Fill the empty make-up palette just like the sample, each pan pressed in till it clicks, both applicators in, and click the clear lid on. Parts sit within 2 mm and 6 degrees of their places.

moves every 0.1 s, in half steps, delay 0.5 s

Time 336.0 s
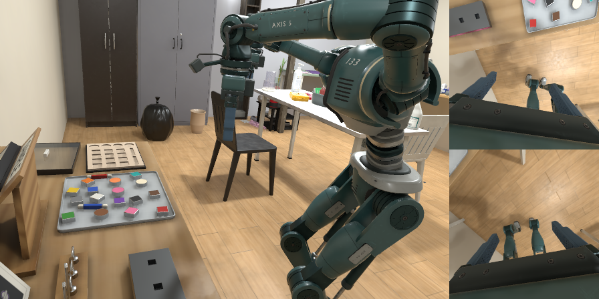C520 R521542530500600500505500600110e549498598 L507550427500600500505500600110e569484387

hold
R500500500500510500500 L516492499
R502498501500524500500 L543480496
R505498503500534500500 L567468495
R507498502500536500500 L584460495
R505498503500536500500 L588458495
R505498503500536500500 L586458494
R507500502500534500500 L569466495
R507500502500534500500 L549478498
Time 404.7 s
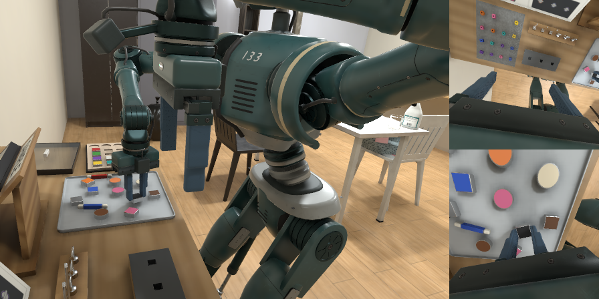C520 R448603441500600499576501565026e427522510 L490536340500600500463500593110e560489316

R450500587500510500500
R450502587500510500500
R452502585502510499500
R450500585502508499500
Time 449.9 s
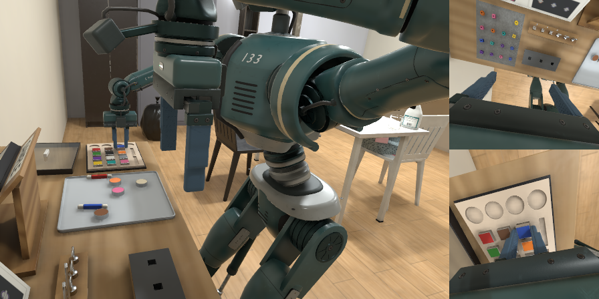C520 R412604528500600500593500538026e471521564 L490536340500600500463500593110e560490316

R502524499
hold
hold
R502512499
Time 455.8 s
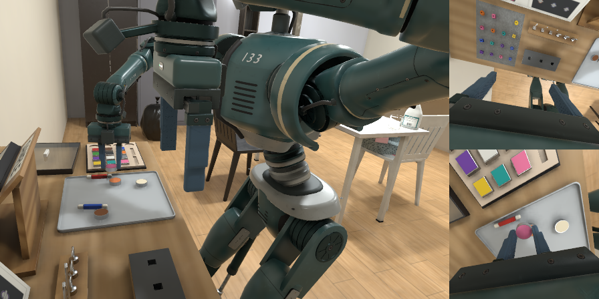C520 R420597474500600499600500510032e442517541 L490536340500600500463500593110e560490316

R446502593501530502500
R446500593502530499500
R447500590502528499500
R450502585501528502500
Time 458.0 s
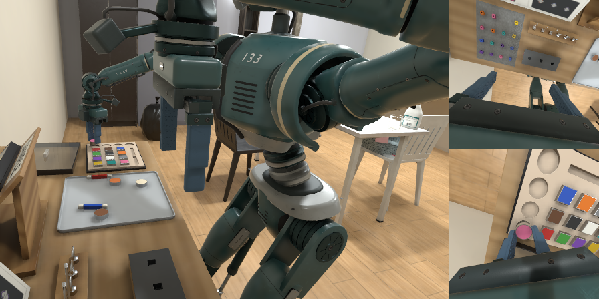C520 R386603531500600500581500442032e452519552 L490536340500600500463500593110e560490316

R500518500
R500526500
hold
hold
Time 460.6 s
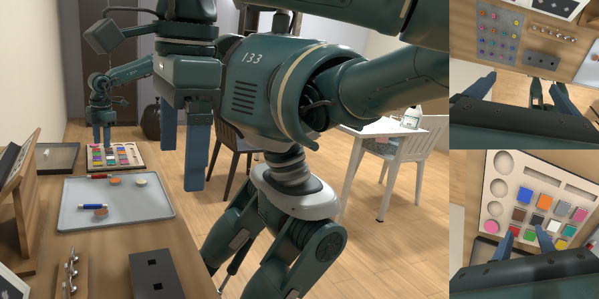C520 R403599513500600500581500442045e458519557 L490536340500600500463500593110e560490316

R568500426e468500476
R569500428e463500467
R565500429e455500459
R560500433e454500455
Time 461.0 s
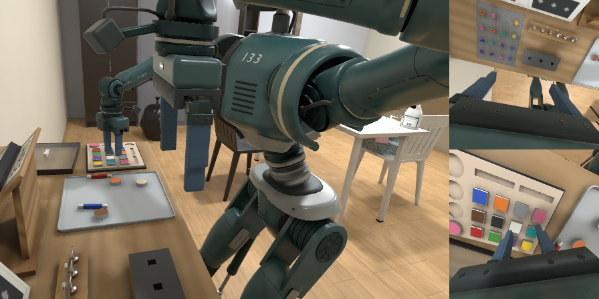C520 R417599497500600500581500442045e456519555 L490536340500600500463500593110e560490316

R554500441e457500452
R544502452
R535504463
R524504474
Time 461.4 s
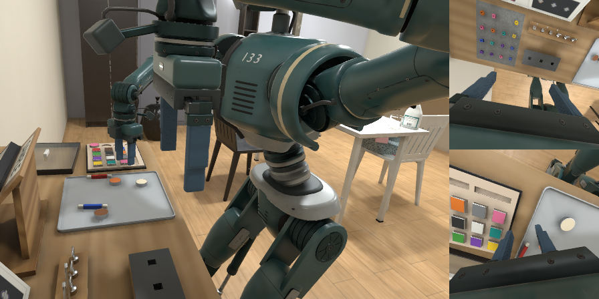C520 R432599481500600500581500442045e448518548 L490536340500600500463500593110e560490316

R513504486
R507504494
hold
hold
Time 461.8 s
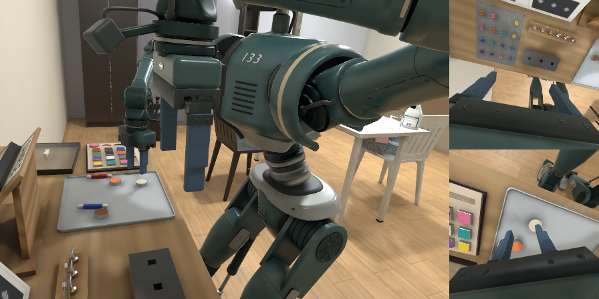C520 R443600469500600500581500442045e440519538 L490536340500600500463500593110e560490316

hold
hold
R500514500
R498526501
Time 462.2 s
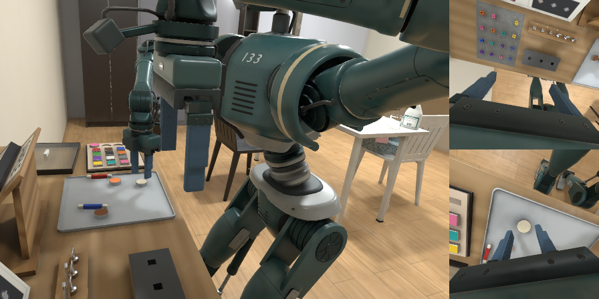C520 R446600466500600500581500442045e438520536 L490536340500600500463500593110e560490316

R498526501
R501520502
R500512500500500500500
R500508500
hold
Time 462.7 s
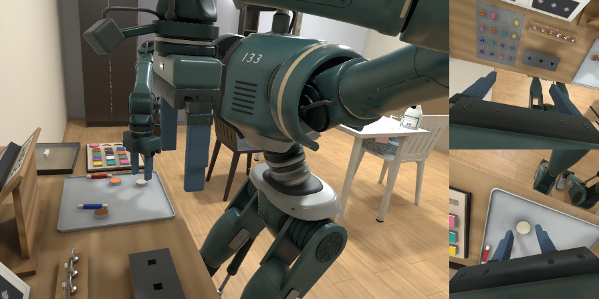C520 R446603466500600500581500442045e438521535 L490536340500600500463500593110e560490316

hold
R500500500500500500479
hold
hold
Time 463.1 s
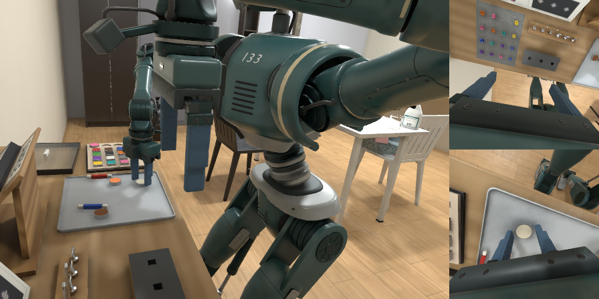C520 R446606466500600500581500442045e437522535 L490536340500600500463500593110e560490316

hold
hold
hold
hold
hold
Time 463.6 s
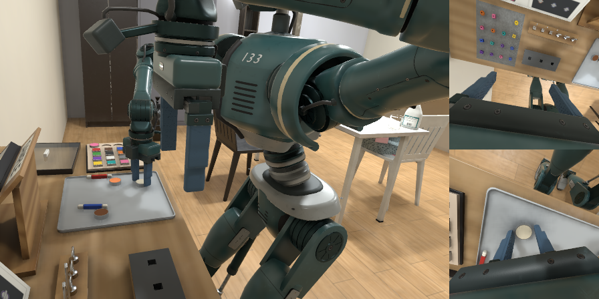C520 R446607466500600500581500442033e437523535 L490536340500600500463500593110e560490316

R500488500
R499474502
R488462516
R476458534
R460470555e546480558
R448488571
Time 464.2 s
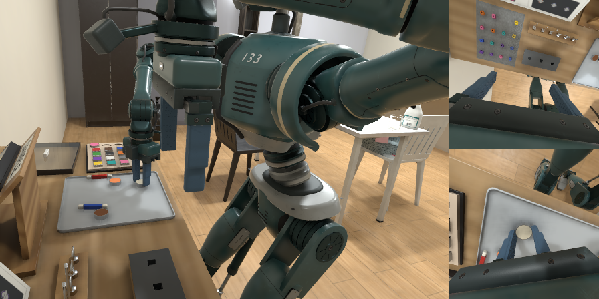C520 R446606466500600500581500442032e438522535 L490536340500600500463500593110e560490316

R442498581
R442502581
R440500580
R440500582
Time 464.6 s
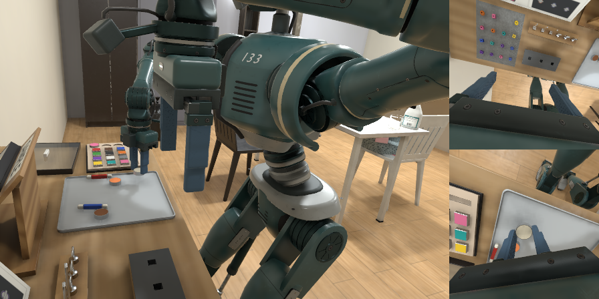C520 R441598473500600500581500442032e444518544 L490536340500600500463500593110e560490316

R442500581501498502500
R442500581
R442500579
R442500579
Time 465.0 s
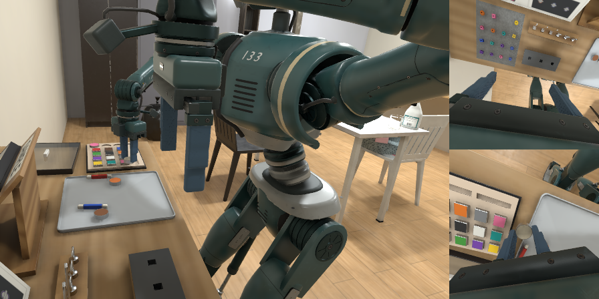C520 R428598491501600500581499442032e457518556 L490536340500600500463500593110e560489316

R442500581
R444500581
R448502573
R452502564
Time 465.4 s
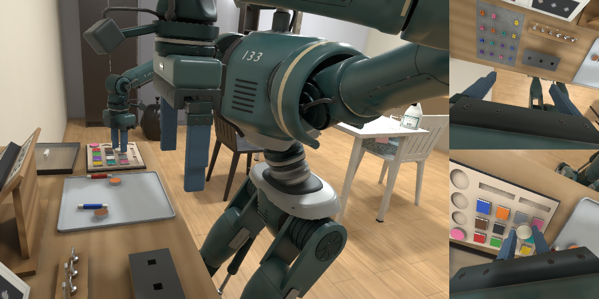C520 R415597509500600500582500442032e464519560 L490536340500600500463500593110e560489316

R462508550
R472514539
R484514523
R493512510
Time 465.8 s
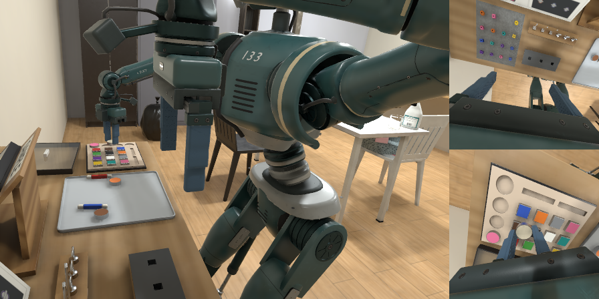C520 R403598526500600500582499442032e465519561 L490536340500600500463500593110e560489316

R499510502
hold
hold
hold
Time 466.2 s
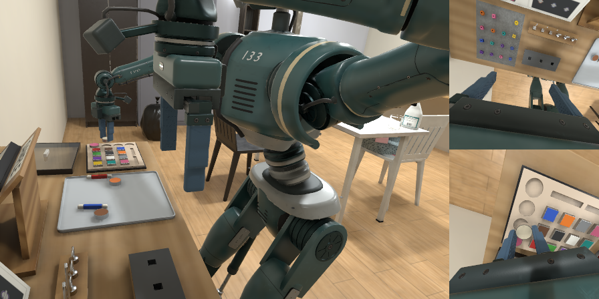C520 R396600535500600500582500442032e462519559 L490536340500600500463500593110e560489316

R498500501
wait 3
R501506502
R501512502
R501512502
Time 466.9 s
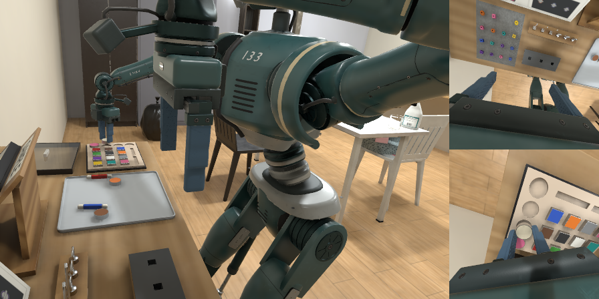C520 R396601536500600500582500442032e462519559 L490536340500600500463500593110e560489316

R501510502
R500510500
R500510500
R500512500
R500516500
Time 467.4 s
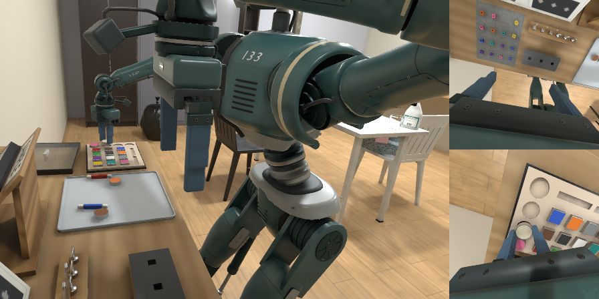C520 R396603536500600500582500442032e461520559 L490536340500600500463500593110e560489316

R501522502
R501524502
R501524504
R501524504
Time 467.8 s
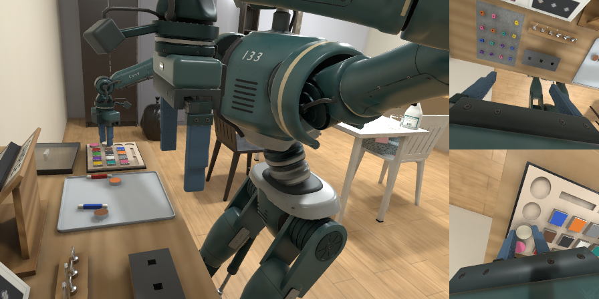C520 R396605536500600500582500442032e461520558 L490536340500600500463500593110e560489316

hold
hold
R501512504
R501502504499500498510
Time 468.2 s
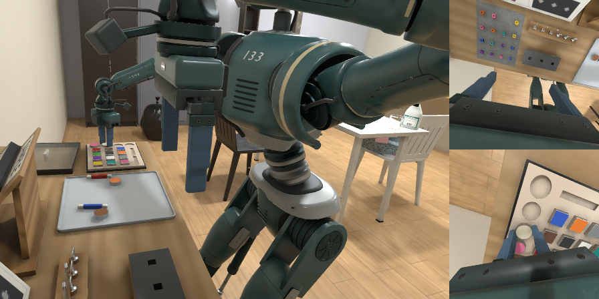C520 R396606536499600500582500442032e460520558 L491536340500600500463500593110e560489316

R501500504500500500507
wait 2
R499498498
R499488498
R501476496500498500506
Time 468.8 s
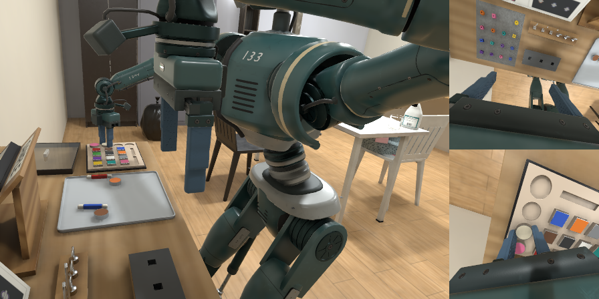C520 R396606536500600500582500442037e461520558 L490536340500600500463500593110e560489316

R509470473
R519472444
R527482419501498498500
R531494404499496498500
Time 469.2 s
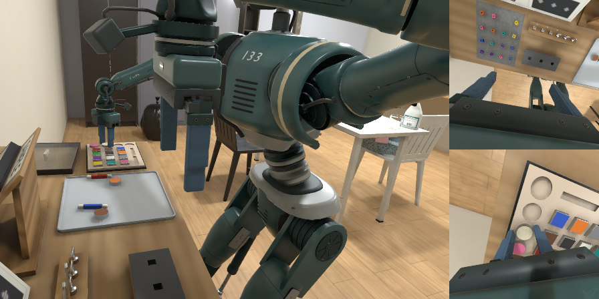C520 R396606536500600500582500442039e461520558 L490536340500600500463500593110e560489316

R533500397
R533500399500498500500
R533500399500496500500e461496472
R533502397e455496465
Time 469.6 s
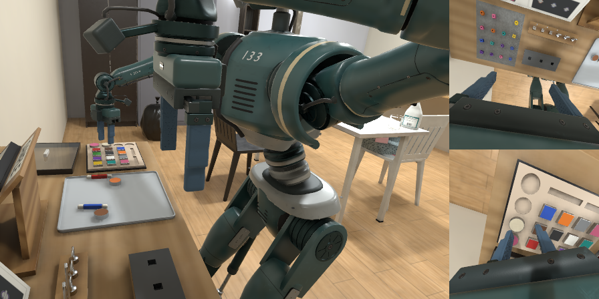C520 R399600528500600500582500443045e461519559 L490536340500600500463500593110e560489316

R533500397499498498500e450498458
R533500399499496498500
R533500399
R533500399500498500500
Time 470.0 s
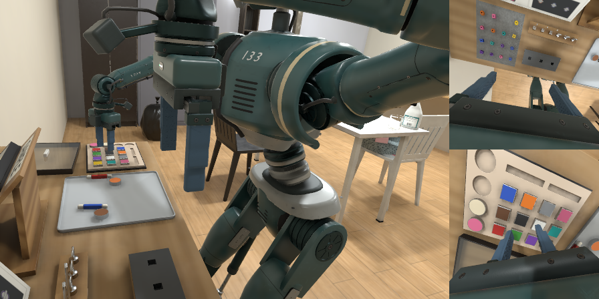C520 R406599505500600500584500445045e455520554 L490536340500600500463500593110e560489316

R533500399500496500500
R531500399e449498425
R533500399500496500500e453502416
R531498399e459506416
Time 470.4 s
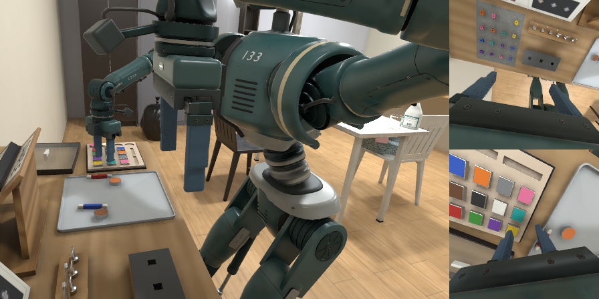C520 R413599482500600500585500447045e444520544 L490536340500600500463500593110e560489316

R533500399498498501500e465508408
R531500399498496499500e472510408
R529500404e478506409
R528502415500498500500e485508419
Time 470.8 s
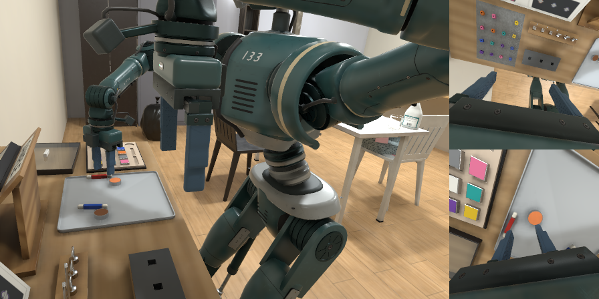C520 R420599460500600500586500449045e433521527 L490536340500600500463500593110e560489316

R525498428500496500500
R519502444
R512504461498498501500
R506504477
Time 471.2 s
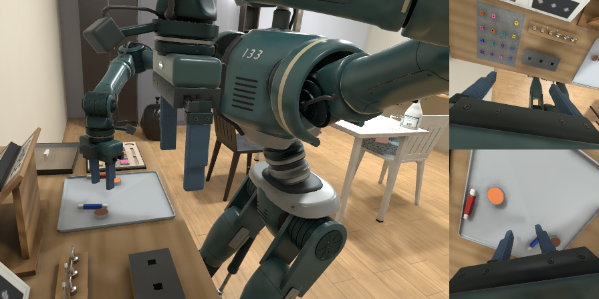C520 R428599437501600500587499451045e426522506 L490536340500600500463500593110e560489316

R504504491
R499502498
hold
hold
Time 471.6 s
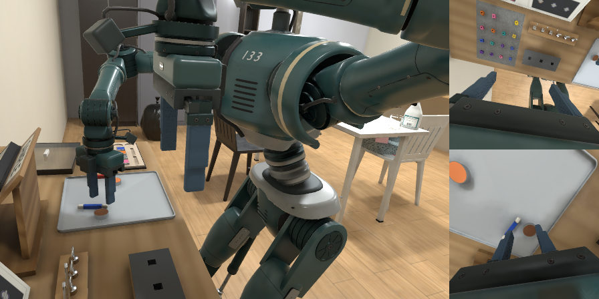C520 R432600423501600500588500453045e425524494 L490536340500600500463500593110e560489316

R500500500
hold
hold
R499514498
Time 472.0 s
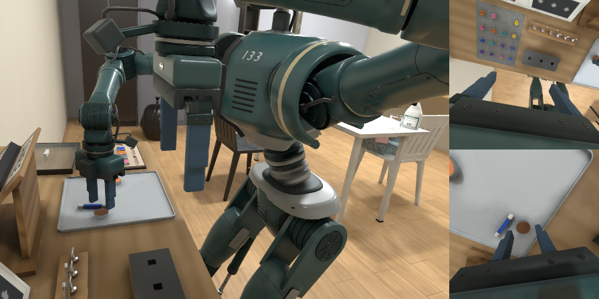C520 R433600421500600500588500453045e425524493 L490536340500600500463500593110e560489316

R499528498
R500528500
R500520500
R499512498
R500508500
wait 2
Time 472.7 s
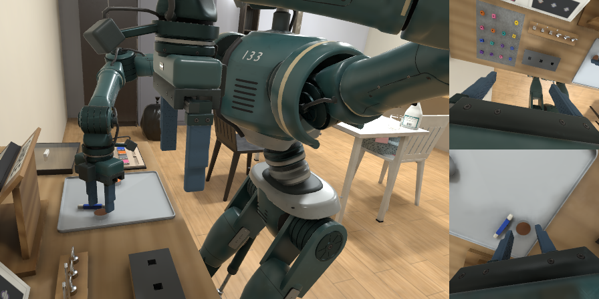C520 R433604421500600500588500453045e426527492 L490536340500600500463500593110e560489316

R500500500500500500479
hold
hold
hold
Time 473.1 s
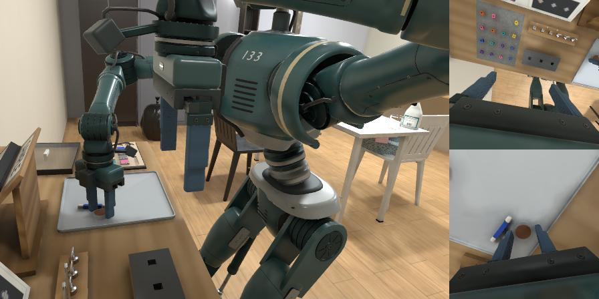C520 R433607421500600500588500453045e426528491 L490536340500600500463500593110e560489316

hold
hold
hold
R500500500500500500490
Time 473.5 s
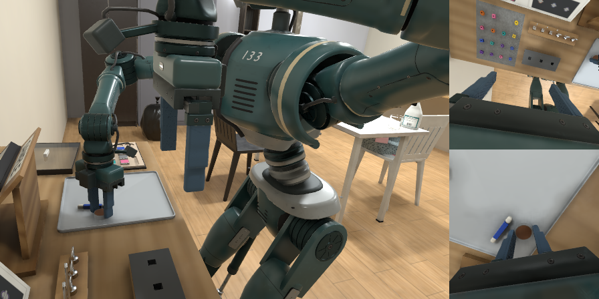C520 R433607421500600500588500453032e426528491 L490536340500600500463500593110e560489316

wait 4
R500488500
R499476502
R495462520
R491456542
R483468570500502500500
R478486590502504499500
R478498598e518488591
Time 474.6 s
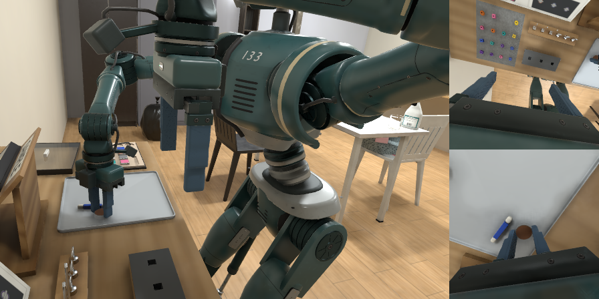C520 R433605421500600500588500453032e426526492 L490536340500600500463500593110e560489316

R479500600500502500500e526484597
R479500600500504500500
R476502598
R476502598500502500500
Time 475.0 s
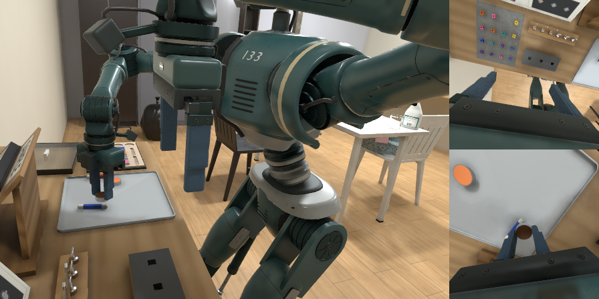C520 R430597432500600499588500452032e427522507 L490536340500600500463500593110e560489316

R478500598500504500500
R476500598
R476500598502502499500
R476500598502504499500
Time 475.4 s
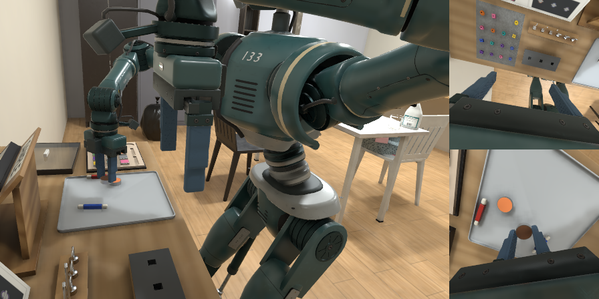C520 R425597454500600499587500450032e434520528 L490536340500600500463500593110e560490316

R477500600
R477500600500502500500
R476500598501504502500
R476500598
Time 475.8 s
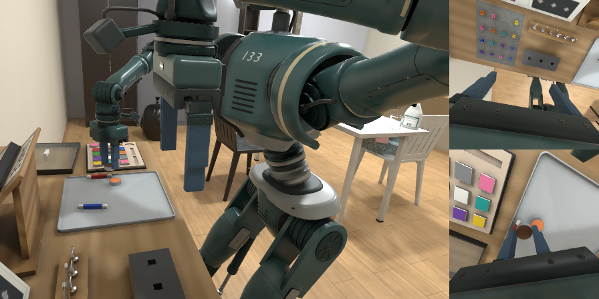C520 R420597476500600499586499449032e446520545 L490536340500600500463500593110e560490316

R477500600500502500500
R478502598500504500500
R478502598
R478500592502502499500
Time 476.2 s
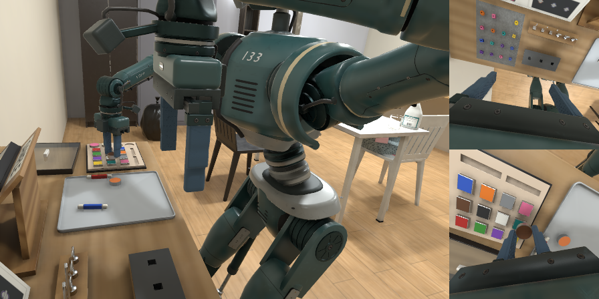C520 R415597498500600499585499447032e459520557 L490536340500600500463500593110e560490316

R480502583502502499500
R485508565500504500500
R489512549
R492514529
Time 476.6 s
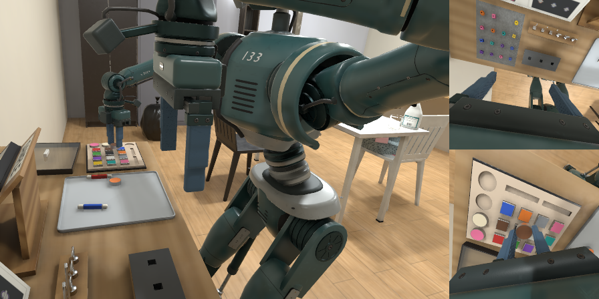C520 R410598520500600499583500444032e469519563 L490536340500600500463500593110e560490316

R496514514
hold
R500504500
hold
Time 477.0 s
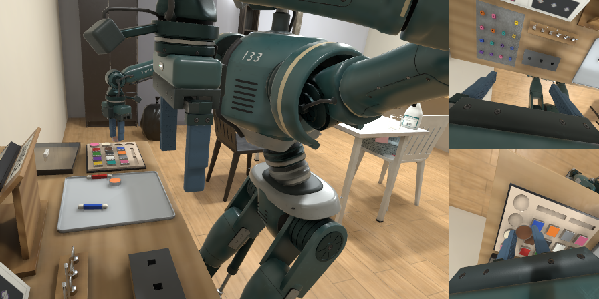C520 R406599537501600499582499443032e471519564 L490536340500600500463500593110e560489316

hold
hold
hold
hold
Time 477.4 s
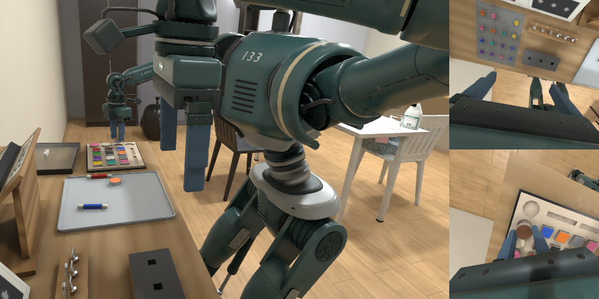C520 R405601540500600500582499443032e471519564 L490536340500600500463500593110e560489316

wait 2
R502506499
R502512499
R502512499
R500510500500502500500
R500510500
R500510500
R501512502
